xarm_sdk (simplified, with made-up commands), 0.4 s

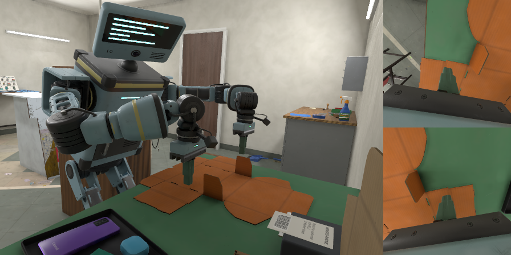R 579 -181 73, 0 3 -100, 2 -100 -3, 0. L 574 199 74, 1 -3 -100, 0 -100 3, 0. Base. Camera 962 -710 358, -57 80 -20, 81 59 4
right.set_servo_cartesian([579.5, -181.1, 73.3, -178.4, -0.1, 1.2])
right.set_gripper_position(0)
left.set_servo_cartesian([573.9, 199.4, 73.7, 178.2, -0.3, 0.3])
left.set_gripper_position(0)
base.move(0.0, 0.0, 0.0)

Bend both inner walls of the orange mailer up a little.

right.set_servo_cartesian([531.4, -249.9, 40.2, -179.2, 0.1, 1.1])
left.set_servo_cartesian([525.3, 267.6, 40.0, 179.4, -0.1, 0.3])
left.set_gripper_position(3)
base.move(0.0, 0.2, 0.0)
